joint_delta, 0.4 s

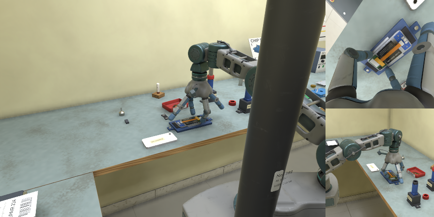R joints 109 -120 59 31 -19 90 25, 519 -31 35, 0 0 -100, 100 10 0, 56, tips 0 -38 157, 124 0 138, 0 37 158, -121 0 140. Torso joints 464. Base. Camera -247 356 465, 87 -26 -42, -30 -95 -3

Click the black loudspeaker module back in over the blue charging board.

R468523474525509500499506t500498500i500500500m500503500r498500498 B500500500
